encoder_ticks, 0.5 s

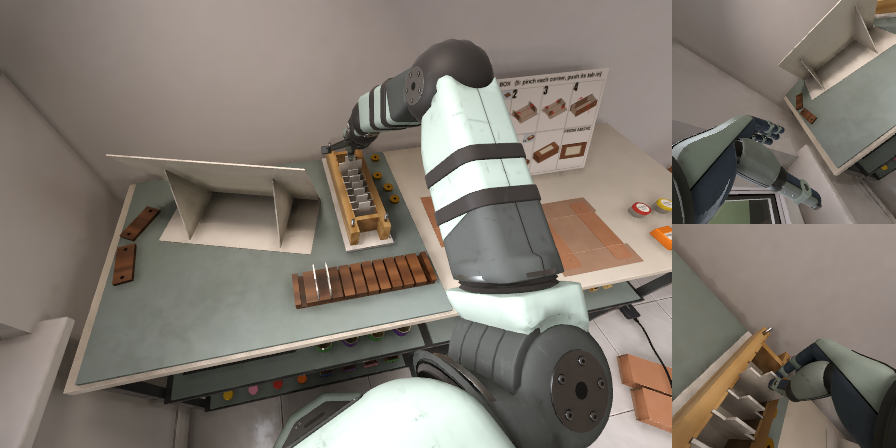R joints 123 19 -1 79 13 0 -2, 639 -399 140, 5 -7 -100, 91 -41 8, 0, tips 13 34 104, 14 45 105, 5 38 53, -9 37 47. L joints 162 -11 -64 124 -63 -23 -30, 390 342 351, -1 0 -100, -97 25 1, 81, tips 13 10 103, 18 -89 104, 3 -89 105, -11 -90 102. Torso joints 748. Base. Head -31 53. Camera 118 -38 672, 51 -31 -80, -51 -86 0
3444,2260,2031,2944,2202,2045,2025,0,13,34,104,14,45,105,5,38,53,-9,37,47,3894,1927,1322,3459,1327,1790,1709,81,13,10,103,18,-89,104,3,-89,105,-11,-90,102,748,0,0,2048,1696,2654

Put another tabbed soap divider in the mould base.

3392,2279,2040,2921,2177,2072,2033,0,14,44,101,15,35,102,5,38,53,-9,37,47,3894,1927,1322,3459,1327,1790,1709,81,13,10,103,18,-89,104,3,-89,105,-11,-90,102,748,0,0,2048,1695,2653
